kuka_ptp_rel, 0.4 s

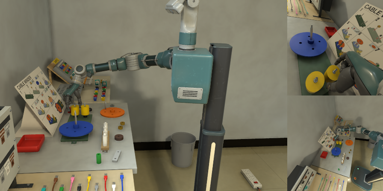R joints 75 39 -83 53 120 -63 -49, 650 -186 893, -20 14 -97, 57 82 0, 40, tips 15 8 125, 15 83 126, 7 43 69, -10 41 60, -22 40 54. Torso joints 708. Base. Camera 134 1171 1456, 8 -94 -32, -99 -10 3

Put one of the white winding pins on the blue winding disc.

PTP_REL {A1 0.26, A2 0.19, A3 0.00, A4 0.48, A5 -0.12, A6 -0.06, A7 0.44}
GRIP(39.3)
SET_thumb({thumb_x 0.0, thumb_y 1.5, thumb_z 0.0})
SET_middle({middle_x 0.0, middle_y 0.0, middle_z 1.9})
SET_ring({ring_x 0.1, ring_y 0.5, ring_z 4.5})
SET_little({little_x -0.5, little_y 0.1, little_z 1.0})
